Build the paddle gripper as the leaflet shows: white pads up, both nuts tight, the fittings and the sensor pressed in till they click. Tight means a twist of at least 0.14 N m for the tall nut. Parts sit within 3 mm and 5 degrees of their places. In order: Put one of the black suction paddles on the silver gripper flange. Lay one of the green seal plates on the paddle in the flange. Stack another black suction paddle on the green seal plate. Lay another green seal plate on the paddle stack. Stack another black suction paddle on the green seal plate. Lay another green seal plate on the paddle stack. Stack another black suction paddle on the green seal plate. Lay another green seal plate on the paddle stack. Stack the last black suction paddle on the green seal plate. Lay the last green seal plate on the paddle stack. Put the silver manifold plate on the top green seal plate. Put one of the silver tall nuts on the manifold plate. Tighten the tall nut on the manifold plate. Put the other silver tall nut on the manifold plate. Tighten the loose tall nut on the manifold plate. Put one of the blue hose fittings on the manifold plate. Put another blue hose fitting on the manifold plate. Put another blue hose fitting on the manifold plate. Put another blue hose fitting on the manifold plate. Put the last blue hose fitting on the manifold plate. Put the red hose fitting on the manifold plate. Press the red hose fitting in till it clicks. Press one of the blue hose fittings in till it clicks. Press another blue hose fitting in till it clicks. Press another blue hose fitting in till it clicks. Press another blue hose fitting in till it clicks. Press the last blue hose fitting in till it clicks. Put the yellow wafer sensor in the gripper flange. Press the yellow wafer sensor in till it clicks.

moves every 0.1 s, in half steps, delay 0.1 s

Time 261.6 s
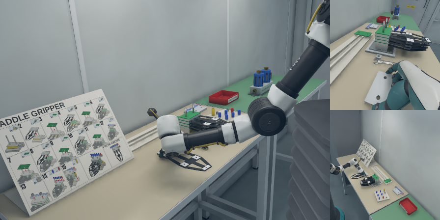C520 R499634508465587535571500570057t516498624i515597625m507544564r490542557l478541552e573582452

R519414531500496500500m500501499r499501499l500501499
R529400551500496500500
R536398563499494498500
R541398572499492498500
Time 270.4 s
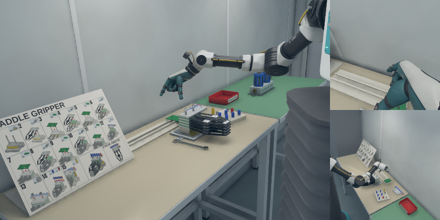C520 R503597576466585459423499563072t515488623i515606624m507544574r490541566l479539559e612559545

B495469498
B496474499
B497481499
B498489499
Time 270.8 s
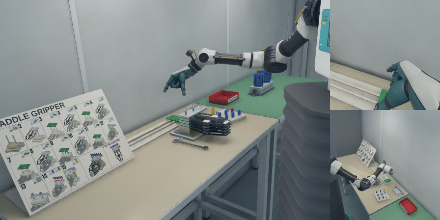C520 R507597590466585459423499564072t515488623i515606624m507544574r490541566l479539559e616560559

hold
R501496494
hold
hold
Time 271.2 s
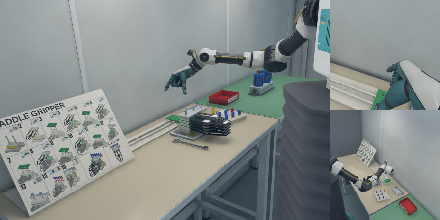C520 R508597592466585459423499564072t515488623i515606624m507544574r490541566l479539559e617560561

hold
hold
hold
hold
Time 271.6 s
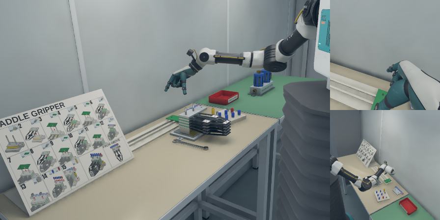C520 R508597593466585459423500564072t515488623i515606624m507544574r490541566l479539559e617559561

hold
hold
hold
R502516499
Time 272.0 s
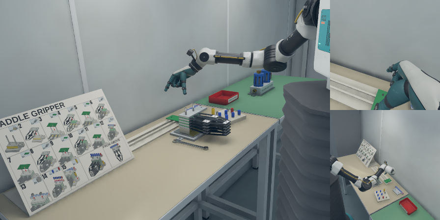C520 R508597592466585459423499564072t515488623i515606624m507544574r490541566l479539559e617559561

R502540499500498500500
R499576498
R499600498
R500606497
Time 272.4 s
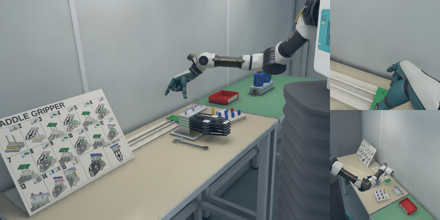C520 R508605593466585459422500563072t515488623i515606624m507544574r490541566l479539559e615563559

R502596496
R503570498
R503546498501502502500
R503518498
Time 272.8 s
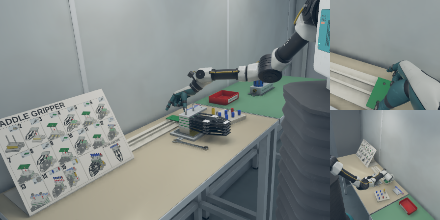C520 R507624592466585459422500563072t515488623i515606624m507544574r490541566l479539559e608568552

R502504496
hold
hold
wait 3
R502494499
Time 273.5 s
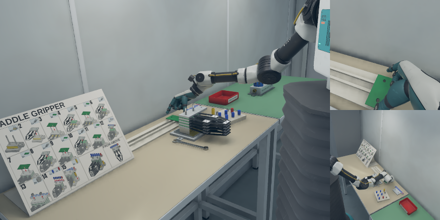C520 R508627593466585459423499563072t515488623i515606624m507544574r490541566l479539559e607569550

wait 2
R502496496
hold
R502500496
R501506494500500497500
R501514494
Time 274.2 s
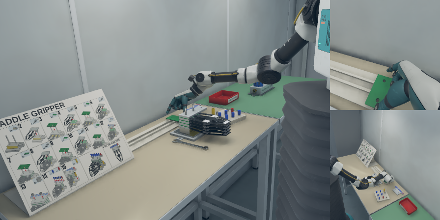C520 R508627593466585459423499563072t515488623i515606624m507544574r490541566l479539559e607569550

R502520496
R503520498
R502512496
R500504497
